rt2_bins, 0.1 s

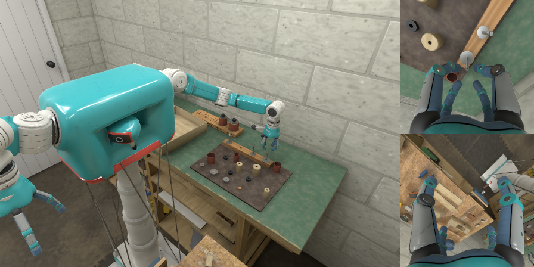R 299 -379 454, 1 -9 -100, 2 100 -9, 126, tips 0 -73 123, 72 0 123, 0 72 123, -72 0 123. L 379 599 129, 0 1 -100, -96 26 0, 36, tips 0 25 123, 25 0 123, 0 -24 123, -25 0 123. Base. Camera 775 -360 901, -55 61 -58, 75 66 -1

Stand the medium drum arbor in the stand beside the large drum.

0 128 128 128 128 128 128 0 128 128 128 128 128 128 128 128 128 128 128 128 128 128 127 128 128 128 183 128 128 128 128 128 128 128 128 128 128 128 128 128 128 128
